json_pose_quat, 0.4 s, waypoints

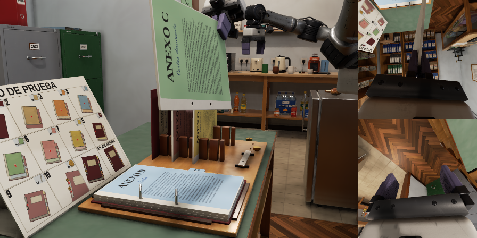R 508 102 331, 0 0 -100, 0 100 0, 94. L 77 789 381, -35 58 -73, -93 -32 19, 5. Base. Camera -500 1403 340, 75 -63 -20, -65 -76 0
{"right": {"position": [0.508, 0.102, 0.331], "rotation": [0.000, 0.000, -1.000, 0.000], "gripper": 0.094}, "left": {"position": [0.077, 0.789, 0.381], "rotation": [0.132, -0.738, 0.568, 0.340], "gripper": 0.005}, "base": [0.000, 0.000, 0.000]}

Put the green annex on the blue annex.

{"right": {"position": [0.508, 0.102, 0.330]}, "left": {"position": [0.040, 0.802, 0.370], "rotation": [0.114, -0.592, 0.656, 0.454], "gripper": 0.000}}
